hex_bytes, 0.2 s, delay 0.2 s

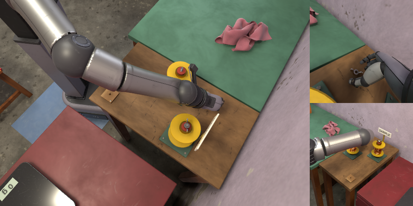R 204 675 271, 12 93 36, 94 0 -33, 35, tips 13 6 105, 13 71 105, 5 37 62, -8 34 55. Base. Camera 703, 1 93 36, 100 -1 0

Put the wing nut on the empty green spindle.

7FD800806800800800B257FF7F88008007F4801800800800800800800800800800
